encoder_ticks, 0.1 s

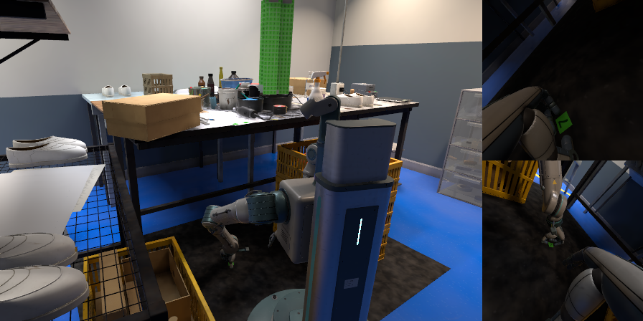R joints 115 -14 11 115 -34 42 -17, 422 -18 170, 1 1 -100, 71 70 1, 93, tips 15 -10 122, 24 103 119, 6 105 123, -8 32 78, -18 32 70. L joints 60 31 60 60 -150 -23 94, 565 207 1, -5 1 -100, -99 9 5, 21, tips 16 -20 106, 17 -75 105, 7 -36 87, -9 -31 79, -18 -33 70. Torso joints 250. Camera -800 504 1083, 92 -23 -32, -24 -97 1
3360,1893,2170,3351,1660,2522,1859,93,15,-10,122,24,103,119,6,105,123,-8,32,78,-18,32,70,2731,2401,2736,2729,339,1784,3120,21,16,-20,106,17,-75,105,7,-36,87,-9,-31,79,-18,-33,70,250

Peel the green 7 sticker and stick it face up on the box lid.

3360,1894,2170,3350,1660,2520,1860,93,15,-10,122,24,103,119,6,105,123,-9,31,77,-18,32,71,2727,2400,2730,2730,347,1782,3117,25,16,-20,106,15,-83,108,7,-36,86,-9,-31,78,-18,-33,71,249
